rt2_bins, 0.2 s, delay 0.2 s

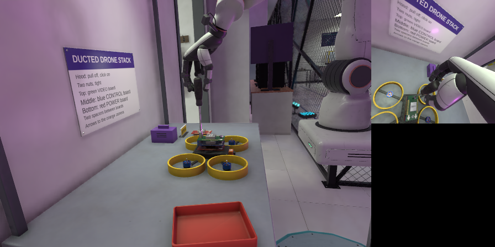R 571 70 1145, 0 2 -100, 89 -46 0, 46, tips 21 33 177, 34 100 178, 9 100 178, -14 57 94, -30 56 84. Base. Camera 383 887 1215, 28 -93 -25, -96 -27 -8

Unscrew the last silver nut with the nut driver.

0 128 128 128 128 129 52 168 128 128 128 128 128 128 128 128 128 128 128 128 128 128 128 128 128 128
